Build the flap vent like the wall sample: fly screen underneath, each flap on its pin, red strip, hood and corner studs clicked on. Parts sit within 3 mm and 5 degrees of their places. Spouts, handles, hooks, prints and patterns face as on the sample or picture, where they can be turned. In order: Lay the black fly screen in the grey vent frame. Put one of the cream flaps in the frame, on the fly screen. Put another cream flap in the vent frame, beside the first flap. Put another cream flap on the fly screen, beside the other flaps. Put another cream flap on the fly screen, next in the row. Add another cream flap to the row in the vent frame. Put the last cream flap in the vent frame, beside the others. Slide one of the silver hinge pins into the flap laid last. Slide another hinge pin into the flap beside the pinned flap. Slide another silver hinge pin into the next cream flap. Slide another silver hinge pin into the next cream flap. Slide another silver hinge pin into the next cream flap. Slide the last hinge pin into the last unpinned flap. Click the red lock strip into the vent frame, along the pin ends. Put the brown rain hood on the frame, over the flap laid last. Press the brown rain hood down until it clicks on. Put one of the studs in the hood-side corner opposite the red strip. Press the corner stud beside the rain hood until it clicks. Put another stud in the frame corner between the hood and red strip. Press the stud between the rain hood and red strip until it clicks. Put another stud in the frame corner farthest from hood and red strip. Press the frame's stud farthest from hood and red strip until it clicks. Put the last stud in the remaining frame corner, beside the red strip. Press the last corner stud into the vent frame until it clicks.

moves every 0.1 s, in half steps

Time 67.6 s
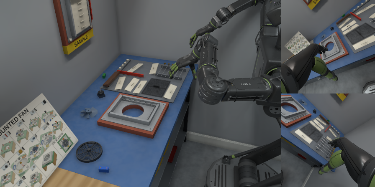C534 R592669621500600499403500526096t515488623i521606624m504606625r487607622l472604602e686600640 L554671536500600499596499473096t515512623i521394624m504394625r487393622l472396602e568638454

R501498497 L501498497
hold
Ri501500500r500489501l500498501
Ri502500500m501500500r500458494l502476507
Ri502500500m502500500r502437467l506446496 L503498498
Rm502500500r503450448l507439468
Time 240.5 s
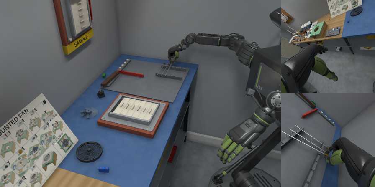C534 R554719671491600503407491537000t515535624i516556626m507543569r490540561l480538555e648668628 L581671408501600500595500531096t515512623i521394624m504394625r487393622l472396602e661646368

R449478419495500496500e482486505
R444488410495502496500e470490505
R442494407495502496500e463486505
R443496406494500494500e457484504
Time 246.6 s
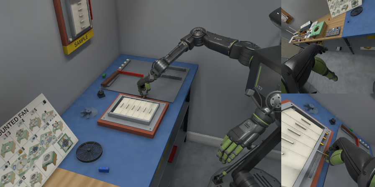C534 R503722569501600493408504540000t515535624i516556626m507543569r490540561l480538555e584648608 L581671408501600500595499531096t515512623i521394624m504394625r487393622l472396602e661646368

R485496459e470490469
R490496471e484502482
R493496478e485504484
R495496484e490498488
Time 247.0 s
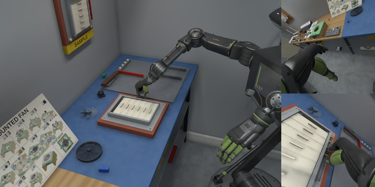C534 R500722564501600493409504540000t514535624i516556626m507543569r490540561l480538555e580647603 L581671408501600500595499531096t515512623i521394624m504394625r487393622l472396602e661646368

R498496487
R499496491
R500496493
hold
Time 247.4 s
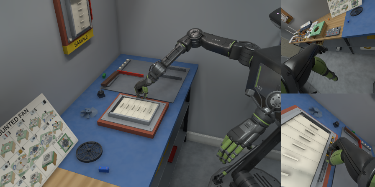C534 R500722562501600493409504540000t514535624i516557626m507543569r490540561l480538555e579647602 L581671408501600500595499531096t515512623i521394624m504394625r487393622l472396602e661646368

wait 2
Rt501506498i501494498l499500500
Rt501500500i500499500l500500499
Rt500498500i500502500l501500500
R501492497t500496500i499504500l501500500
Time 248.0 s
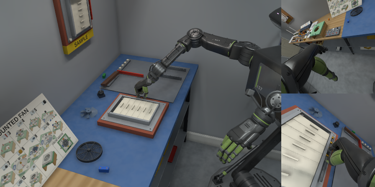C534 R500722562501600493409504540002t514534624i516558626m507543569r490540561l479538554e578647601 L581671408501600500595499531096t515512623i521394624m504394625r487393622l472396602e661646368

R502478499
R506462506i500503500
R516458532501500502500
R529464562t501501500i500502500m500500501r500500501l500500501
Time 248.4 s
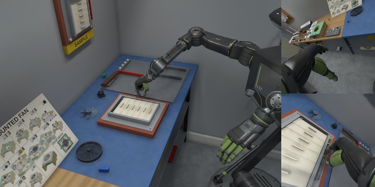C534 R501716564501600494408503540007t514531624i516561626m507543569r490540561l479538555e581645605 L581672408501600500595499531096t515512623i521394624m504394625r487393622l472396602e661646368

R539478585502498503500m500500502r500500502l500500502
R543492596m500499503
R545500598504500502500m500500502r500500502l500500502
R545502598504500502500i500500499m500500502r500500502
